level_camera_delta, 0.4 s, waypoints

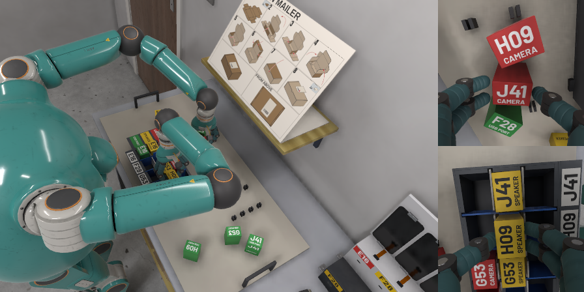R -72 900 628, 6 99 -13, -87 -2 -50, 28, tips 0 -23 145, 12 21 147, -12 22 146. L 20 915 811, -3 99 13, -97 0 -26, 50, tips 0 34 145, 12 -33 147, -12 -33 147. Base. Camera 990, 7 76 65, 100 -10 0

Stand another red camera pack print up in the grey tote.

R500514500500500500486t500501499i500499500m500500500 L500502500500500500477t500494500i500507500m500507500 B500500500
